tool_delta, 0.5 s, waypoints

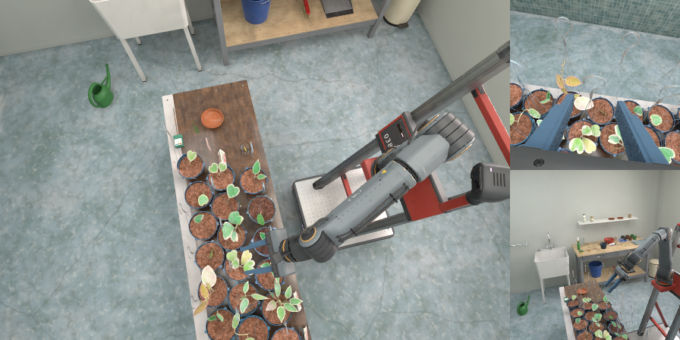R -31 984 18, -69 71 -14, -21 -1 98, 61. Camera 1543, -1 95 31, 100 1 0

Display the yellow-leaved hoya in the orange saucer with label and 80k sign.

R498499511500501500500
